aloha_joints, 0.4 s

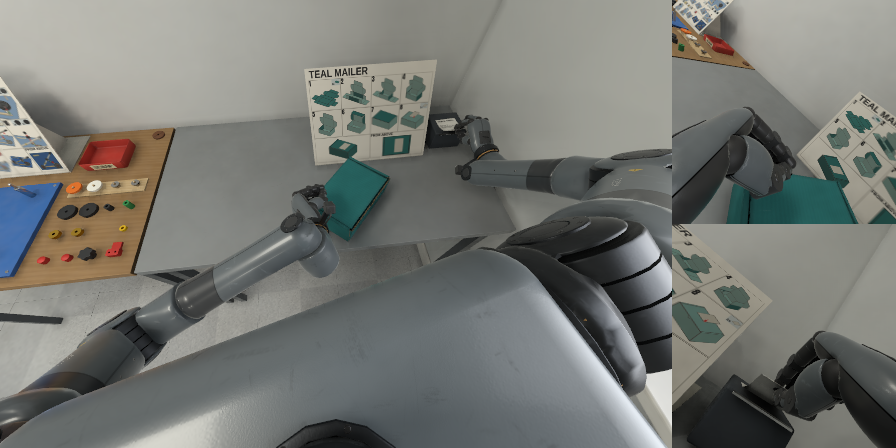R joints 20 78 -66 71 105 49 -6, 574 -648 913, 79 -19 -58, 56 -14 81, 0, tips 16 40 122, 24 52 125, 6 53 124, -13 41 59. L joints 27 25 -66 121 153 81 -30, 454 -105 964, 59 -69 -41, -73 -68 10, 0, tips 16 -44 120, 24 -49 124, 6 -48 123, -13 -47 119. Torso joints 724. Base. Head -20 63. Camera 109 -22 1459, 43 -16 -89, -34 -94 0
[0.478, 0.444, -1.147, 2.119, 2.670, 1.413, -0.531, 0.00, 0.016, -0.044, 0.120, 0.024, -0.049, 0.124, 0.006, -0.048, 0.123, -0.013, -0.047, 0.119, 0.350, 1.366, -1.155, 1.248, 1.824, 0.859, -0.112, 0.00, 0.016, 0.040, 0.122, 0.024, 0.052, 0.125, 0.006, 0.053, 0.124, -0.013, 0.041, 0.059, 0.724, 0.000, 0.000, 0.000, -0.349, 1.099]

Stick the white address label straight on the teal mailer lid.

[0.478, 0.445, -1.146, 2.122, 2.671, 1.414, -0.532, 0.00, 0.021, -0.066, 0.108, 0.023, -0.031, 0.114, 0.006, -0.041, 0.119, -0.013, -0.048, 0.119, 0.357, 1.522, -1.144, 1.419, 1.916, 0.836, -0.161, 0.00, 0.018, 0.047, 0.120, 0.023, 0.046, 0.123, 0.006, 0.051, 0.123, -0.013, 0.041, 0.057, 0.724, 0.000, 0.000, 0.000, -0.348, 1.099]
